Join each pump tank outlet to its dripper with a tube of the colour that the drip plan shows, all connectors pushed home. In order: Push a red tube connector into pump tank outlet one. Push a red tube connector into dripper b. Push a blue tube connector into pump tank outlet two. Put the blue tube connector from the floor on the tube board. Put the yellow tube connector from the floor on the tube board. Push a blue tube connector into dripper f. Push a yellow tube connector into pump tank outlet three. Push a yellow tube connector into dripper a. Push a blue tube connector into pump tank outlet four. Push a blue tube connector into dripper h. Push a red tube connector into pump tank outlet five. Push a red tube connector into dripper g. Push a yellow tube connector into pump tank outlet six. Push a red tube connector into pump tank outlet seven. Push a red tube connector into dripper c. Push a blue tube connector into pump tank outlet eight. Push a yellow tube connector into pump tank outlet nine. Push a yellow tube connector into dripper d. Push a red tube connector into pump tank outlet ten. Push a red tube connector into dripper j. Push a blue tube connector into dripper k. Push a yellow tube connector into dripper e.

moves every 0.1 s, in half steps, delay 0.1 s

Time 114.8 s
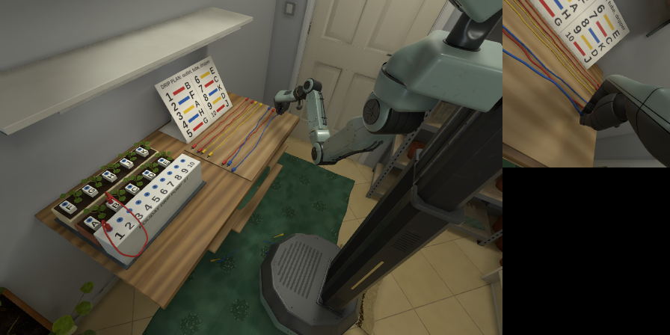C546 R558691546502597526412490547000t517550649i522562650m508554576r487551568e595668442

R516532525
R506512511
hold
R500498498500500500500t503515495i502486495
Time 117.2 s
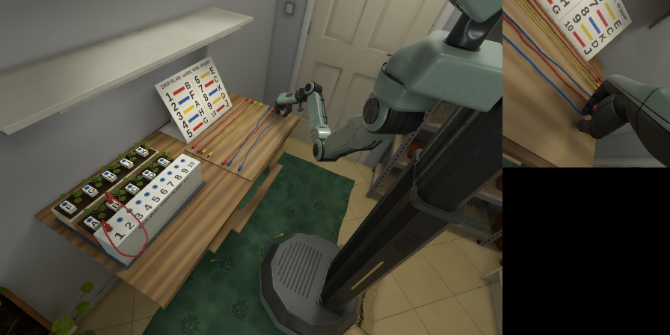C546 R560693550502597526412489547006t519538649i521574650m508553590r487548580e595667444

R497452495518502490500
R496460493524504487500
R494466491528504486500
R494470491530502485500
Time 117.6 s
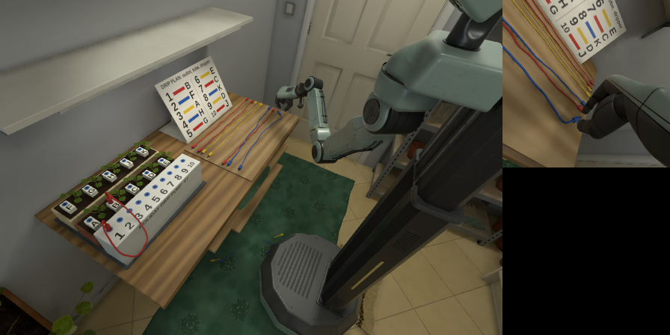C546 R560683550510591540412490547006t519538649i521574650m508553590r487548580e593670439

R496472493528502486500
R499484496516502490500
hold
hold
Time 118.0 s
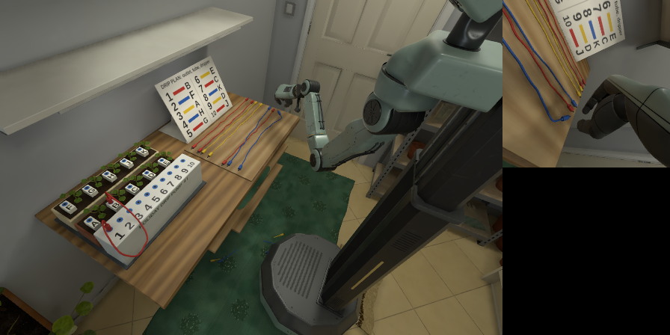C546 R560678549518582554412490546006t519538649i521574650m508553590r487548580e592673434

R500500502
hold
hold
hold
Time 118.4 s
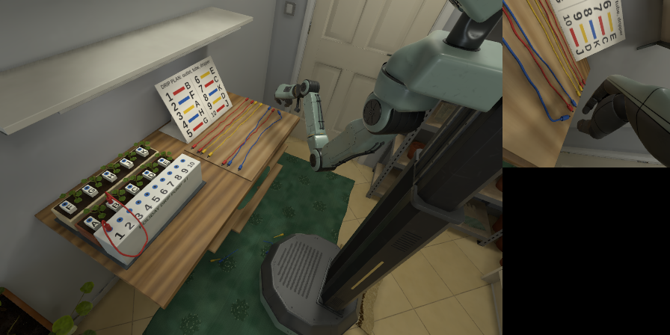C546 R560678549518583553412490546006t519538649i521574650m508553590r487548580e592673434

hold
hold
hold
R502506500502486500500t500503500i500498500
R504514501502472500500t500505500i500495500
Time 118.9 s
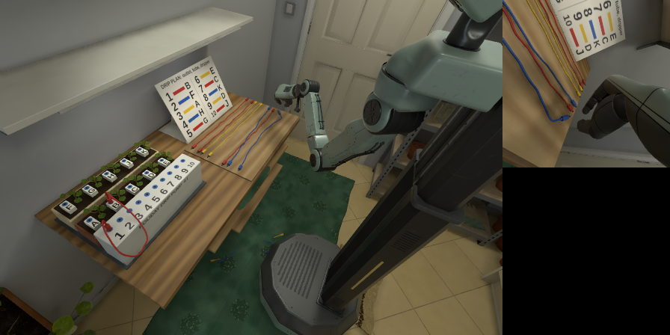C546 R560678549517582554411490545006t519538649i521574650m508553590r487548580e592673434

R505518503502466500500t500505500
R505518505502466502500t500501500i500499500
R505518503502468502500t501505499i501496499m500500498r500500499
R505518503502466500500t500501500i500499500m499500500r500501500
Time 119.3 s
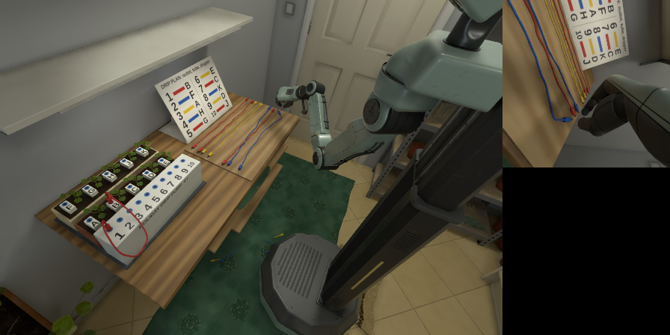C546 R560682550503581558403489521000t519543649i521570650m508553590r487548580e596672437

R505516505504466499500t500501500i500498500m500499500
R505516505504468501500t500506498i501494498m500499498r500500498
R505518503502468500500t499500500i500499500m500499500r500499500
R505516505502466500500t500504499i500497499m500500499r500500499
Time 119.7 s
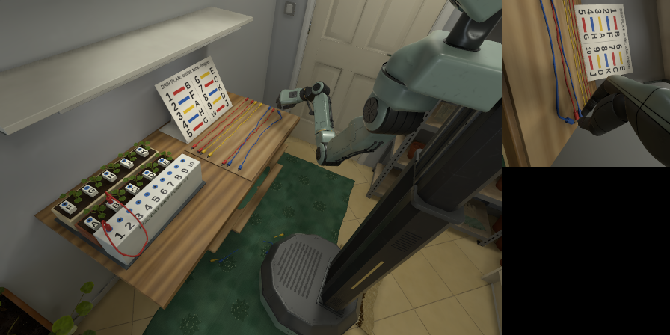C546 R561686551488579560401489495000t520547648i522565649m508552588r487549579e600668442

R505516505502466500500t501508498i501493498m500500497r500500497
R505516505502470500500t500498501i500502501m500501501r500500501
R503510503500482500500
R500506500
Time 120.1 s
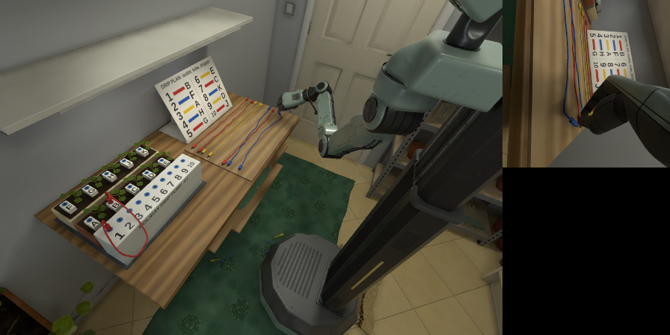C546 R561690552475578557405490472000t519547648i522566650m508552588r487548578e602664449

R500514498
R500530498500500500500
R500534500
R498528502
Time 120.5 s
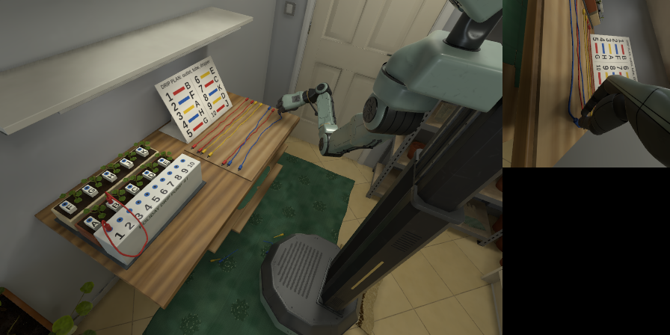C546 R561694552474578556405489470000t519545649i522567650m508553590r487548580e602664448

R501516512498506500500
R503504522498512498500
R509498525495522497500
R516498525491532498500
